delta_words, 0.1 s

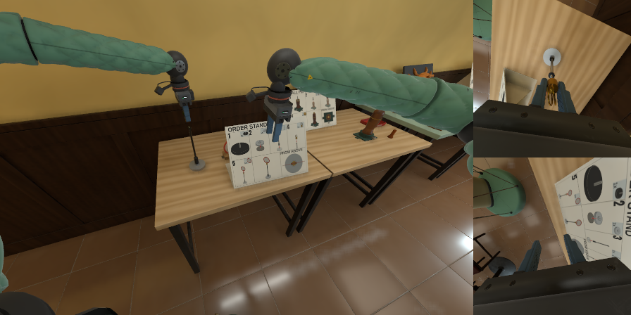R 127 295 481, 0 100 -1, -21 1 98, 46. L -224 318 664, 1 100 0, -44 0 90, 21. Camera 617, 0 64 77, 100 0 0

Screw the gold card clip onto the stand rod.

R right 0 L down 13 near 2 close 21
